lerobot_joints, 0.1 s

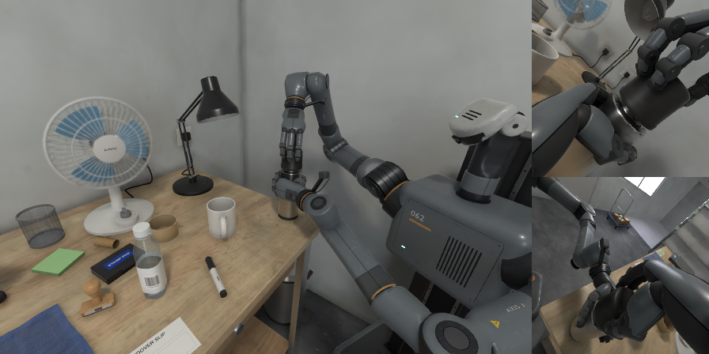R joints 143 133 -88 119 136 -104 -15, 314 -381 1115, 0 1 -100, 65 76 1, 57, tips 16 11 123, 27 82 124, 6 87 124, -16 80 121. L joints 79 7 -73 96 18 -13 147, 311 -406 1023, -62 -78 -8, -78 62 1, 45, tips 16 -9 123, 26 -70 124, 6 -69 125, -15 -75 121. Torso joints 466. Camera 751 220 1377, -44 -79 -43, -88 48 2
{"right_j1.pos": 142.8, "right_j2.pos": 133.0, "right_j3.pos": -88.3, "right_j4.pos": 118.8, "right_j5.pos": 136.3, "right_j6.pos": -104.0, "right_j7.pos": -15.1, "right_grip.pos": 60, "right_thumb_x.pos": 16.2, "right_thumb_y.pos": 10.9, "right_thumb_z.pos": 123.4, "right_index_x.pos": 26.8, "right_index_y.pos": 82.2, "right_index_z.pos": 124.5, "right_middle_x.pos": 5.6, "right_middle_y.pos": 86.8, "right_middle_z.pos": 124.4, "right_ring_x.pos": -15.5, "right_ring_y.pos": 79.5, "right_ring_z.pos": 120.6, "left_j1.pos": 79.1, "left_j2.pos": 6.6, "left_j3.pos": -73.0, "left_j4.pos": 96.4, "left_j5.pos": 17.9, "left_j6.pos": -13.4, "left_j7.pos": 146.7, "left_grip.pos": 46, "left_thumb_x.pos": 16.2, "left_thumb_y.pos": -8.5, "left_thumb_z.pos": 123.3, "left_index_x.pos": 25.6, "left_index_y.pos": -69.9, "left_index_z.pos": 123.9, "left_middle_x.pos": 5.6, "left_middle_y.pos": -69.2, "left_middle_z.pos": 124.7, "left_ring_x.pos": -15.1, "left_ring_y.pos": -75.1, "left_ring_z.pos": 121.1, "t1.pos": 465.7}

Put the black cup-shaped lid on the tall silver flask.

{"right_j1.pos": 140.5, "right_j2.pos": 136.4, "right_j3.pos": -83.5, "right_j4.pos": 127.9, "right_j5.pos": 125.1, "right_j6.pos": -100.6, "right_j7.pos": 6.1, "right_grip.pos": 44, "right_thumb_x.pos": 19.8, "right_thumb_y.pos": 49.7, "right_thumb_z.pos": 113.6, "right_index_x.pos": 24.8, "right_index_y.pos": 61.0, "right_index_z.pos": 121.4, "right_middle_x.pos": 5.6, "right_middle_y.pos": 72.6, "right_middle_z.pos": 122.3, "right_ring_x.pos": -15.5, "right_ring_y.pos": 74.5, "right_ring_z.pos": 119.8, "left_j1.pos": 78.6, "left_j2.pos": 6.4, "left_j3.pos": -73.0, "left_j4.pos": 96.1, "left_j5.pos": 17.6, "left_j6.pos": -13.3, "left_j7.pos": 146.6, "left_grip.pos": 31, "left_thumb_x.pos": 17.6, "left_thumb_y.pos": -38.2, "left_thumb_z.pos": 120.5, "left_index_x.pos": 23.6, "left_index_y.pos": -46.7, "left_index_z.pos": 116.5, "left_middle_x.pos": 5.6, "left_middle_y.pos": -57.0, "left_middle_z.pos": 119.8, "left_ring_x.pos": -14.6, "left_ring_y.pos": -68.5, "left_ring_z.pos": 119.9, "t1.pos": 467.1}
